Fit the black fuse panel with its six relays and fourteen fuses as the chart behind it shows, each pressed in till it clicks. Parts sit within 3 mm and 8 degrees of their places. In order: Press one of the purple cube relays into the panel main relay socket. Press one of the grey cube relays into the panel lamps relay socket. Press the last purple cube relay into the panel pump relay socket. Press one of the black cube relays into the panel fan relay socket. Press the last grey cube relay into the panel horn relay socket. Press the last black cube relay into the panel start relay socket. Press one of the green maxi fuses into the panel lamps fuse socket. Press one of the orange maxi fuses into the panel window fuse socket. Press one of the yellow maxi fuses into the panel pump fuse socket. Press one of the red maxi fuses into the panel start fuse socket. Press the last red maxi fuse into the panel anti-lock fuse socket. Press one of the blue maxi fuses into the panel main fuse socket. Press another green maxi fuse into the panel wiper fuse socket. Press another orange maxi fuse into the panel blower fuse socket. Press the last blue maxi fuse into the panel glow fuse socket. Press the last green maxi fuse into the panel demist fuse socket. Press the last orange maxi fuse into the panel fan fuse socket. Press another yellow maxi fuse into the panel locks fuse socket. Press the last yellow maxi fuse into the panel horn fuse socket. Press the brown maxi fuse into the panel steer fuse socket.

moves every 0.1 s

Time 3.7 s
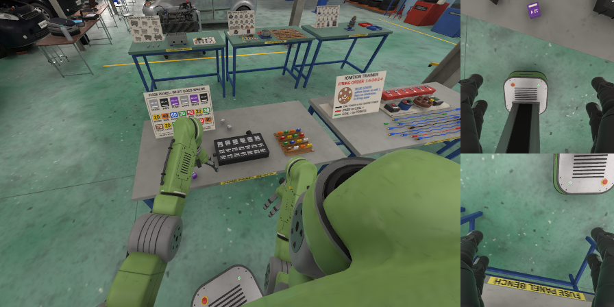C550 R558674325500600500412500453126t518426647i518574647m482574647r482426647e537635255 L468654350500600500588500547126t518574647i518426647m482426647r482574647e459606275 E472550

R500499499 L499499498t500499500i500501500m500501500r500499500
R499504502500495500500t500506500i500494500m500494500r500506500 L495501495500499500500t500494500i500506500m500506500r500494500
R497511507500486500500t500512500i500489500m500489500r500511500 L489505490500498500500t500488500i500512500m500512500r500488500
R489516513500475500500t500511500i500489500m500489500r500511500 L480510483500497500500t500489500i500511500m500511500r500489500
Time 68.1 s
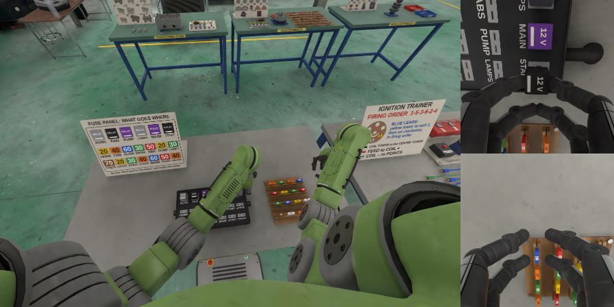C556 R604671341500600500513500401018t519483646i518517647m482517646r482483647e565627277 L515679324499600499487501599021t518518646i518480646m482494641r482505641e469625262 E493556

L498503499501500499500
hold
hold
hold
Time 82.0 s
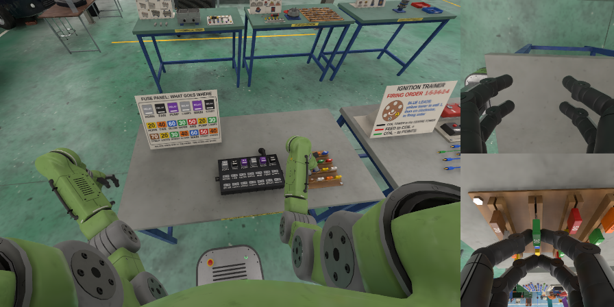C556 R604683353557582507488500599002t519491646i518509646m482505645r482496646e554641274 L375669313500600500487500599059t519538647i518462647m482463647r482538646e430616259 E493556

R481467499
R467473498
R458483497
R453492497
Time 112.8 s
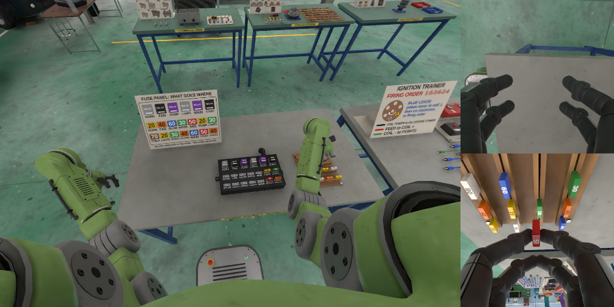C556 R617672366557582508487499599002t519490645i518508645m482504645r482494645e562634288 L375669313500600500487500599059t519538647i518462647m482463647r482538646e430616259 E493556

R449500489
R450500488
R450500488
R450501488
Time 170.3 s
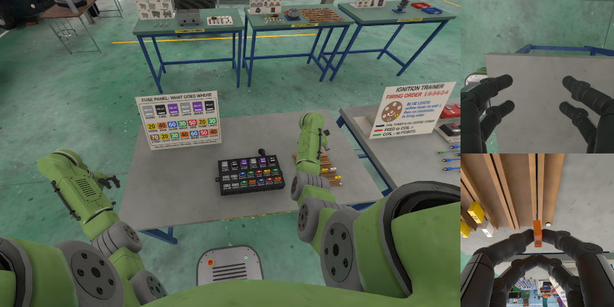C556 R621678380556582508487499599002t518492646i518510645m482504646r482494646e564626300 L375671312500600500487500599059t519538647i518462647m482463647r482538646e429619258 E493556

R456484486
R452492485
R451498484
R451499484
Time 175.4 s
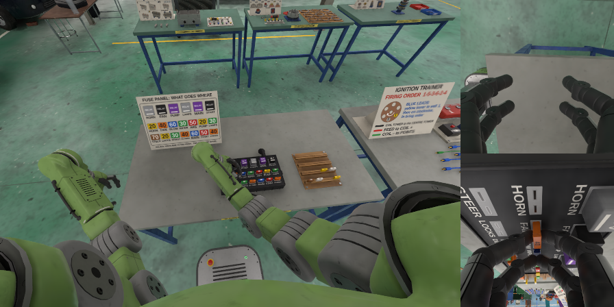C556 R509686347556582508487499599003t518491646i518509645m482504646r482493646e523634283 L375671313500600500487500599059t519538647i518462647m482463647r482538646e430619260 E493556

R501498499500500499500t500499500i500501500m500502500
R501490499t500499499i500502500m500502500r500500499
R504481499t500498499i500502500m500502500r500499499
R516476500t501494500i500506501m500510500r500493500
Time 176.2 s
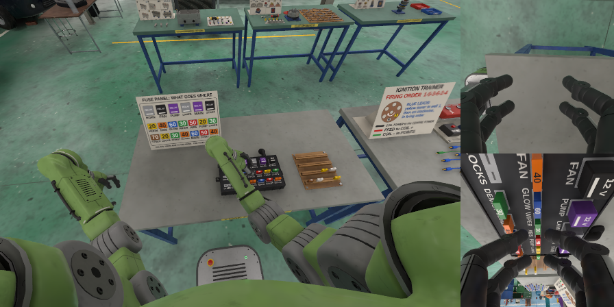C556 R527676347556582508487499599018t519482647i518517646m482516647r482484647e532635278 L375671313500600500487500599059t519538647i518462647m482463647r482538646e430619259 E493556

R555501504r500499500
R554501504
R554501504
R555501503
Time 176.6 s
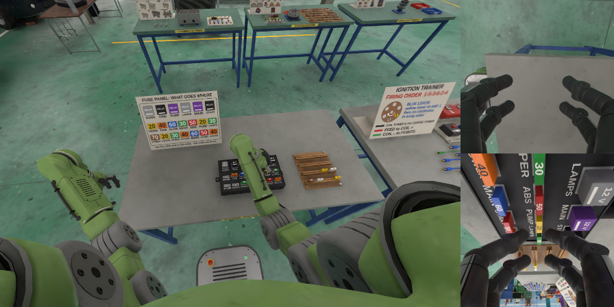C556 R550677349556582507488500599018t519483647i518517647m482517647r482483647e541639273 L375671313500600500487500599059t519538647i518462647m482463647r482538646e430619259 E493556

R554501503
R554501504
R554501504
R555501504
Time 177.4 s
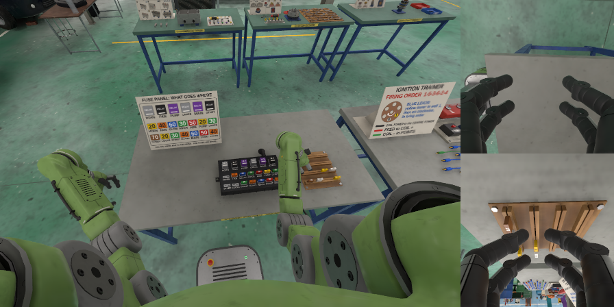C556 R595678353556582507488500599018t519483647i518517647m482517647r482483647e552640273 L375671313500600500487500599059t519538647i518462647m482463647r482538646e430619259 E493556

R554501504
R554504504500500500500
R551507505
R544511504
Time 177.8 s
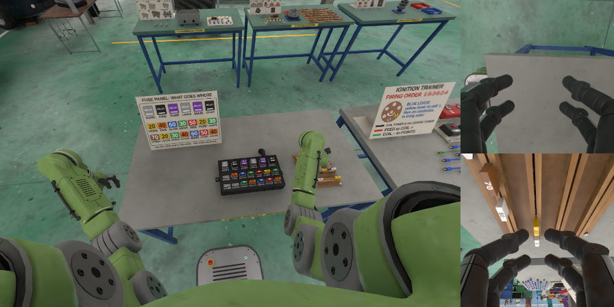C556 R618680355556582507488500599018t519483647i518517647m482517647r482483647e559639278 L375671313500600500487500599059t519538647i518462647m482463647r482538646e430619259 E493556

R533513502
R521511501
R511508500
hold
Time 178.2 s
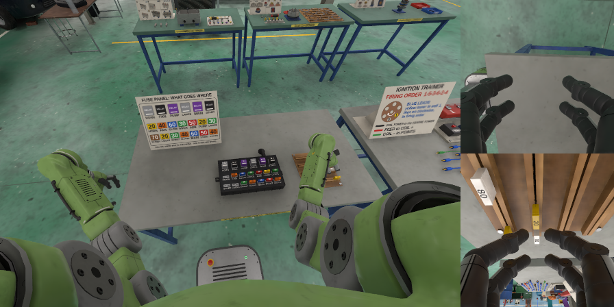C556 R628685356556582507488500599018t519483647i518517647m482517647r482483647e562637281 L375671313500600500487500599059t519538647i518462647m482463647r482538646e429619259 E493556

R500501499
hold
hold
R500504500
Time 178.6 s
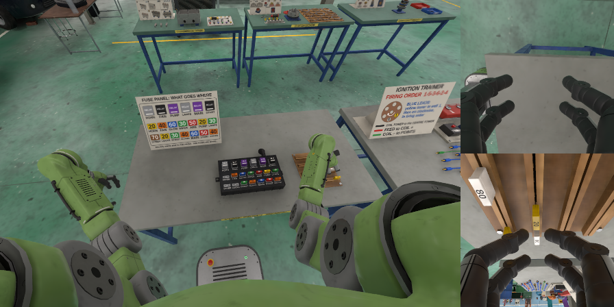C556 R628685356557582507488500599018t519483647i518517647m482517647r482483647e563638281 L375671313500600500487500599059t519538647i518462647m482463647r482538646e430619259 E493556

R499509500t500503500i500497500m500497500r500503500
R499511499t500506500i500495500m500495500r500505500
R500509499i500495500m500495500r500505500
R500508499t500506500i500495500m500495500r500505500
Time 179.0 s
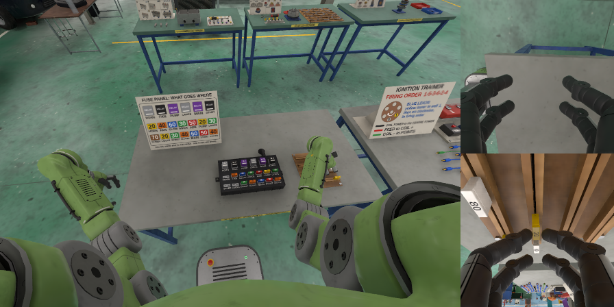C556 R628690356557582507488500599009t519488647i518513647m482513647r482487647e562638281 L375671313500600500487500599059t519538647i518462647m482463647r482538646e430619259 E493556

R500507499t500506500i500495500m500495500r500505500
Rt500500499i500499500m500495500r500505500
R500501499t500499499m500495500r500505500
Rt500507497i500492496m500494497r500506497
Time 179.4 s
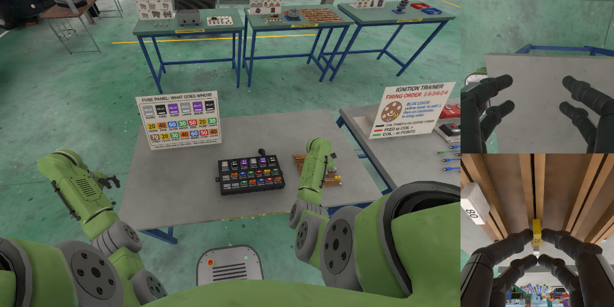C556 R628691357557582507488500599007t519489647i518512647m482508647r482493647e563638281 L375671313500600500487500599059t519538647i518462647m482463647r482538646e430619259 E493556

Rt500518493i500478490m500481490r500518490
Rt500525487i500467481m500471480r500529480
Rt500527485i500464477m500468478r500532478
R500498500t500526485r500531479
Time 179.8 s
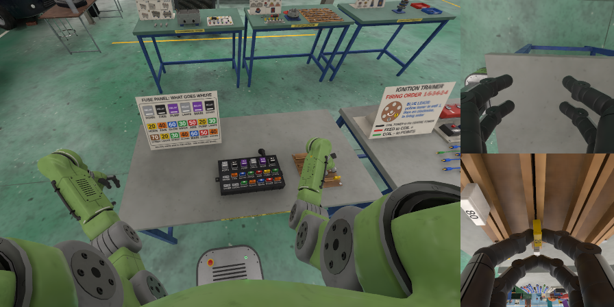C556 R628692356557582507488500599002t519492646i518510646m482505645r482495645e562638281 L375671313500600500487500599059t519538647i518462647m482463647r482538646e429619259 E493556

R500492500
R500484500
R498473499
R493466497
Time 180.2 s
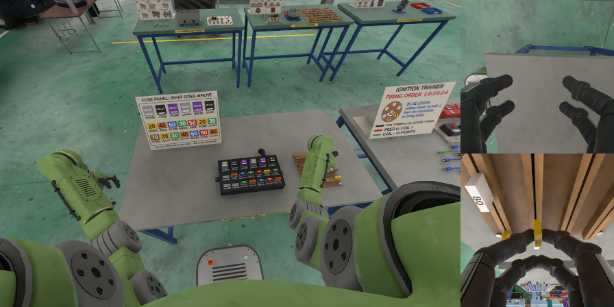C556 R628687356557582507488500599002t519492646i518510646m482505645r482495645e562638281 L375671313500600500487500599059t519538647i518462647m482463647r482538646e429619259 E493556

R477467494
R461473492
R450483490
R446492489
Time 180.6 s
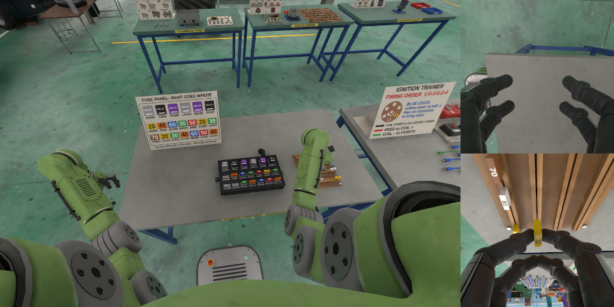C556 R613674354557582508487499599002t519492646i518510646m482505645r482495645e557639276 L375671313500600500487500599059t519538647i518462647m482463647r482538646e429619259 E493556

R445498488
R446500489
R445501489
R446501488
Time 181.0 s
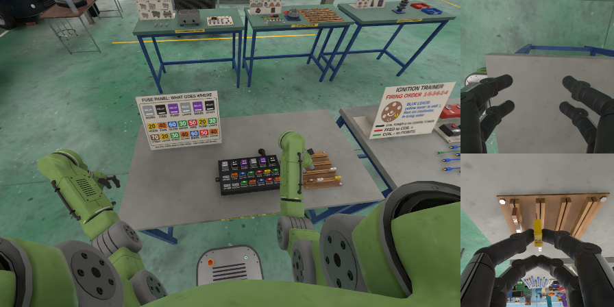C556 R590673349557582508487499599002t519492646i518510646m482505645r482495645e550641270 L375671313500600500487500599059t519538647i518462647m482463647r482538646e430619259 E493556

R446500488
R446500489
R445501489
R445501488
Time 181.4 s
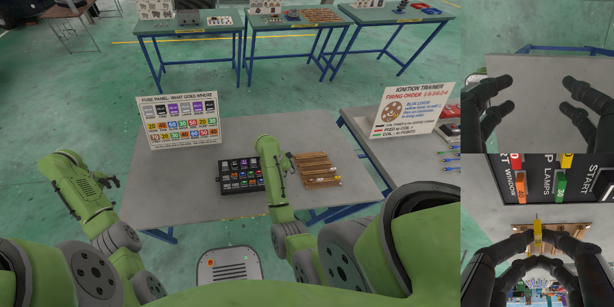C556 R567673345557582508488499599002t519492646i518510646m482505645r482495645e546641267 L375671313500600500487500599059t519538647i518462647m482463647r482538646e430619259 E493556

R445501488
R445500489
R446500489
R446500489
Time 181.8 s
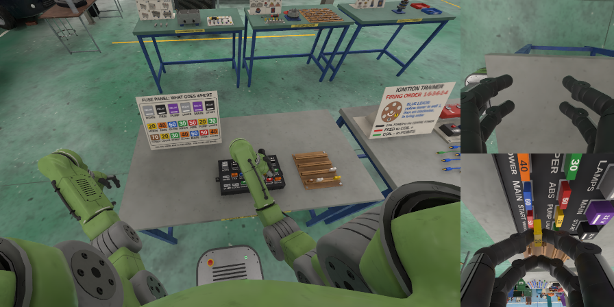C556 R544674340557582508488500599002t519492646i518510646m482505645r482495645e541639268 L375671313500600500487500599059t519538647i518462647m482463647r482538646e430619259 E493556

R445500489
R445500489
R449502489
R455506489
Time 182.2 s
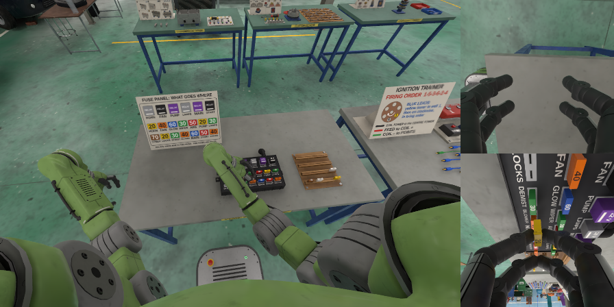C556 R521674336557582507488500599002t519492646i518510646m482505645r482495645e533631271 L375671313500600500487500599059t519538647i518462647m482463647r482538646e430619259 E493556

R467512492
R482517495
R493514497
R499507499
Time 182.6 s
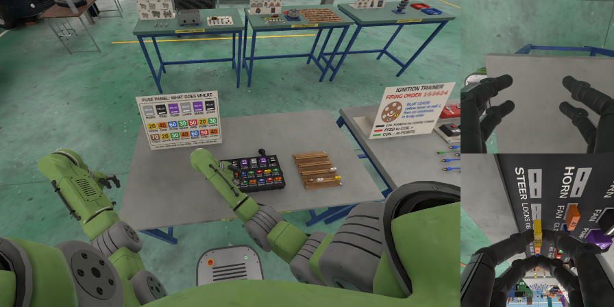C556 R511680334557582507488500599002t519492646i518510646m482505645r482495645e528632273 L375671313500600500487500599059t519538647i518462647m482463647r482538646e430619259 E493556

R501502499
hold
hold
R501500499
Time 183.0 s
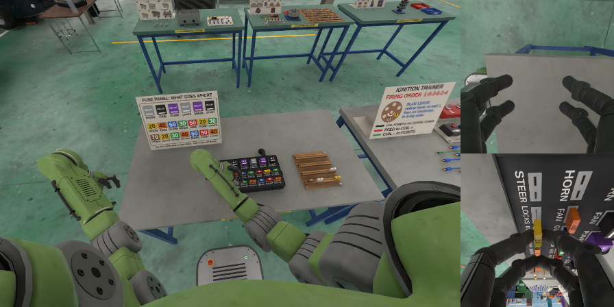C556 R511681334557582507488500599002t519492646i518510646m482505645r482495645e528632273 L375671313500600500487500599059t519538647i518462647m482463647r482538646e430619259 E493556

hold
R502501499500499500500
R502502499
R502506499
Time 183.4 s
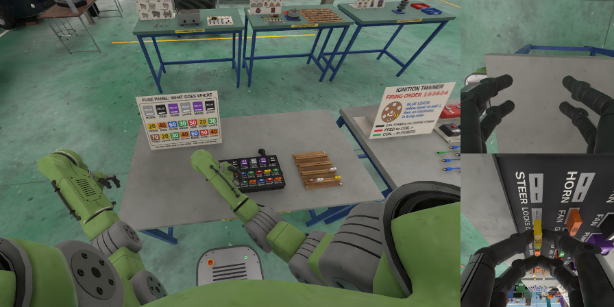C556 R511681334557582507487500599002t519492646i518510646m482505645r482495645e528633272 L375671313500600500487500599059t519538647i518462647m482463647r482538646e430619259 E493556

R501508499
R501507499
hold
hold
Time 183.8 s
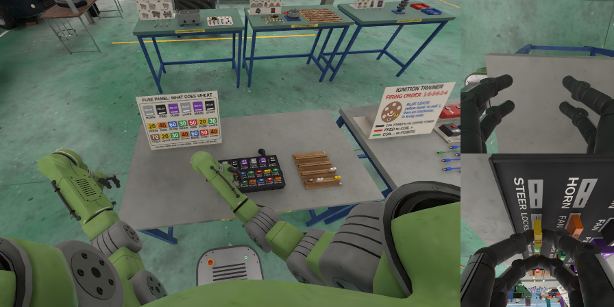C556 R511684334557582508487500599002t519492646i518510646m482505645r482495645e528634273 L375671313500600500487500599059t519538647i518462647m482463647r482538646e430619259 E493556

hold
R502505499
R503509499
R503512498
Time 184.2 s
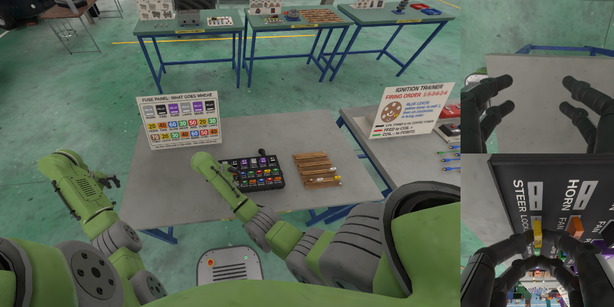C556 R511684335556582508487500599002t518492646i518510646m482505645r482495645e528635273 L375671313500600500487500599059t519538647i518462647m482463647r482538646e430619259 E493556

R504514499
R504512500
hold
hold
hold
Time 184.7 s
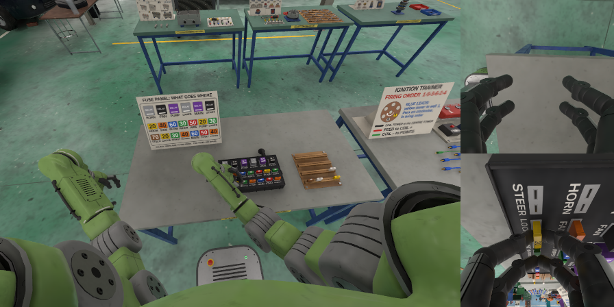C555 R511686335556583508487499599002t518492646i518509646m482505645r482495645e528636274 L375671314500600500487500599059t519538647i518462647m482463647r482538646e430619260 E493556

R503507499t500514494i500481491m500483491r500517491
R502504499t500501500i500499500m500499500r500501500
R502503499t500499500i500501500m500501500r500499500
R502499500t500498500i500501500m500501500r500499500
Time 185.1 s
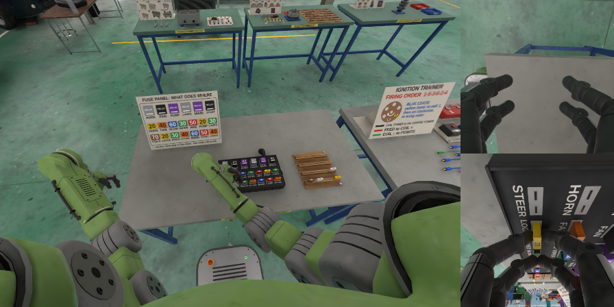C556 R511686334556582507487500599006t518489647i518511646m482507646r482493645e528635273 L375671313500600500487500599059t519538647i518462647m482463647r482538646e430619259 E493556

R501489499t500499499i500501499m500501499r500499499
R504481499t500499499i500502499m500502499r500498499
R516477500t501495499i500506500m500507500r500493500
R532480501t501494500m500508501r500492501
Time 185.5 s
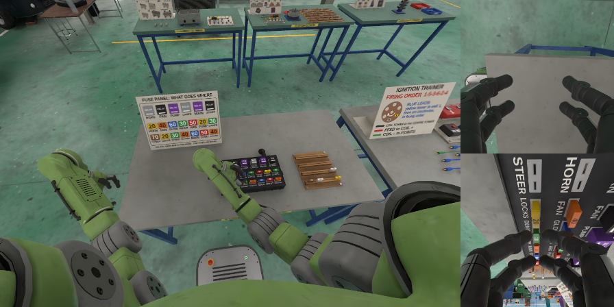C556 R515679334556582508487500599014t518485646i518515646m482511645r482489645e530633272 L375671313500600500487500599059t519538647i518462647m482463647r482538646e430619259 E493556

R545488502t501496500i500503501
R552496504i500501501m500504501r500496501
R554500504
R555501504
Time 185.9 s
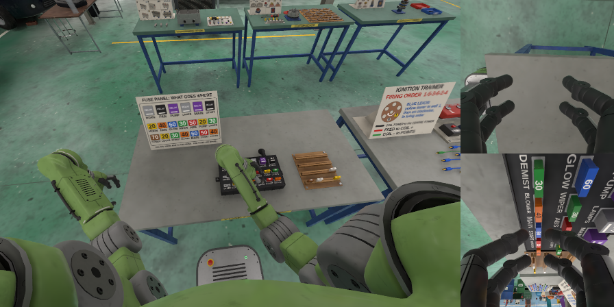C556 R537677336556583507487500599018t519483646i518517647m482516646r482484646e539636266 L375671313500600500487500599059t519538647i518462647m482463647r482538646e430619259 E493556

R555501504
R554501504
R554501504
R555501504
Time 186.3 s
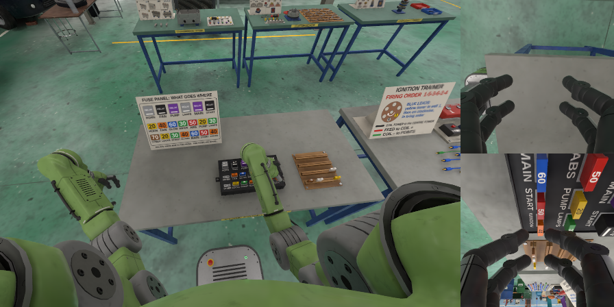C556 R557677338556583507487500599018t519483646i518517647m482516646r482484646e546639262 L375671313500600500487500599059t519538647i518462647m482463647r482538646e430619259 E493556

R555501504
R555501504
R554501504
R554501504
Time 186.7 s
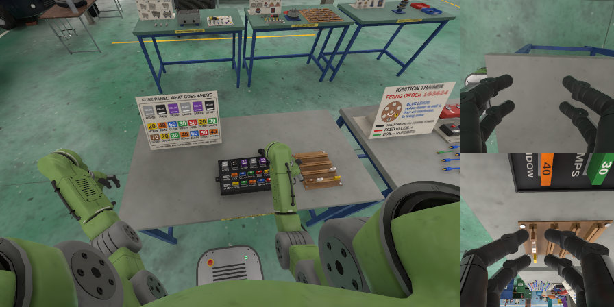C556 R582678340556582507487500599018t519483646i518517647m482516646r482484646e549641260 L375671313500600500487500599059t519538647i518462647m482463647r482538646e430619259 E493556

R555500504
R555500504
R554501505501501499500
R554501504
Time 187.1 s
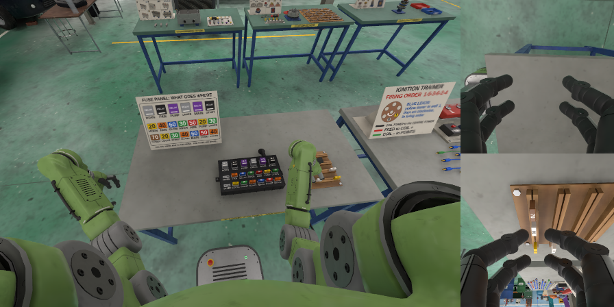C556 R605678343557582507488500599018t519483646i518517647m482516646r482484646e552641264 L375671313500600500487500599059t519538647i518462647m482463647r482538646e430619259 E493556

R555501504
R555502504
R554504505
R552507504
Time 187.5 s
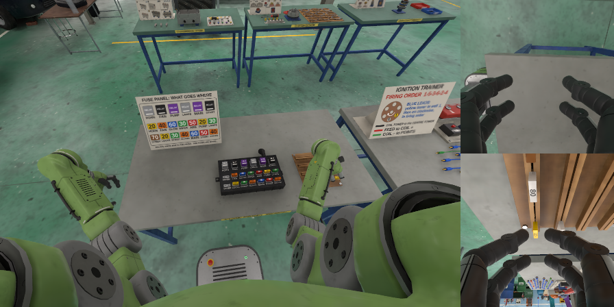C556 R626679344557582507488500599018t519483646i518517647m482516646r482484646e559639270 L375671313500600500487500599059t519538647i518462647m482463647r482538646e430619259 E493556

R544510503
R533513503
R521511502
R511508500
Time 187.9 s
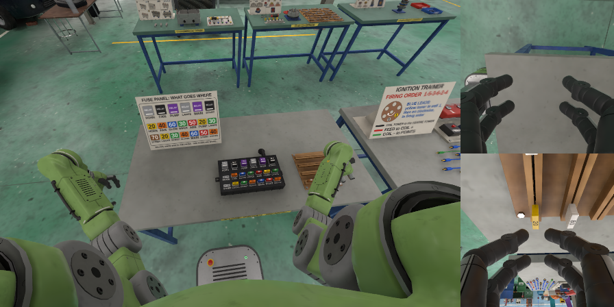C556 R641685345557582507488500599018t519483646i518517647m482516646r482484646e565638275 L375671313500600500487500599059t519538647i518462647m482463647r482538646e429619259 E493556

R504504500
hold
hold
hold
R499504499
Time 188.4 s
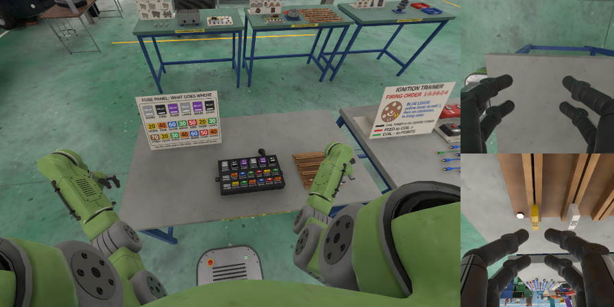C556 R642685346557582507488500599018t519483646i518517647m482516646r482484646e565638276 L375671313500600500487500599059t519538647i518462647m482463647r482538646e430619259 E493556

R499508498t500501500i500497500m500498500r500502500
R499510498t500504500i500495500m500496500r500504500
R500510498i500495500m500495500
R500509499t500504500i500495499m500495500r500504500
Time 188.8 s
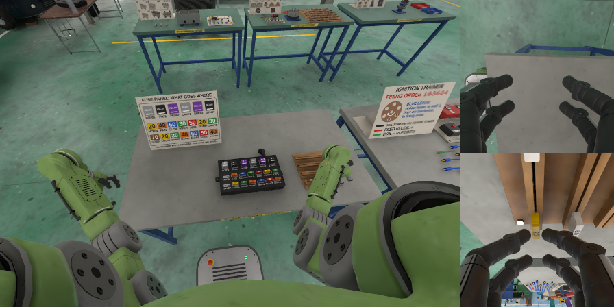C556 R641689345557582507488500599011t519486646i518513647m482513646r482487646e565638275 L375671313500600500487500599059t519538647i518462647m482463647r482538646e429619259 E493556

R500507499t500504500i500495499m500495500r500504500
Ri500495500m500495500r500504500
Rt500499500i500501500m500495500r500504500
Ri500501500m500495500r500504500
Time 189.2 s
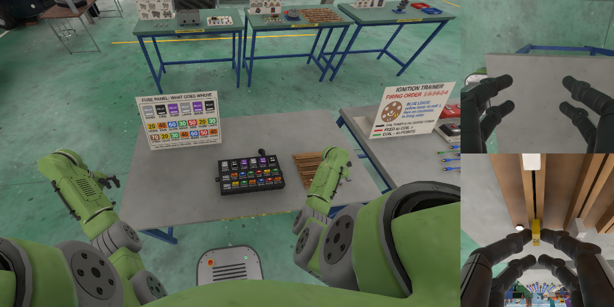C556 R641691345557582507488500599006t519488646i518510647m482508647r482491646e565639275 L375671313500600500487500599059t519538647i518462647m482463647r482538646e429619259 E493556

R500500499r500504500
Rt500505498i500492497m500493496r500506497
Rt500515494i500478489m500480488r500520489
R500498499t500523489i500468481m500469479r500531480
